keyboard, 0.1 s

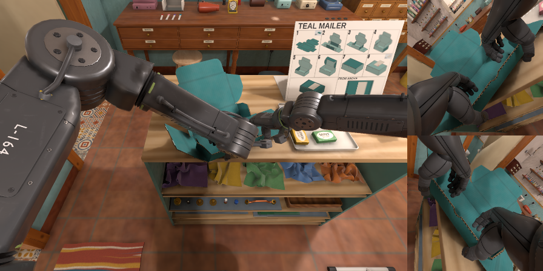R 167 479 390, 0 100 0, -65 0 76, 44, tips 13 11 104, 17 67 105, 3 68 105, -11 68 102, -23 68 92. L 61 477 341, 0 100 0, 19 0 -98, 44, tips 13 -11 104, 18 -67 105, 3 -68 105, -11 -68 103, -23 -69 91. Base. Head 0 50. Camera 1376, 0 77 64, 100 0 0

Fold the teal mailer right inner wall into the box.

R> x8 thumb 0 2 0 index 0 -2 0 middle 0 -3 0 ring 0 -2 0 little 0 -4 0 L> x8 index 0 3 0 middle 0 3 0 ring 0 3 0 little 0 3 0
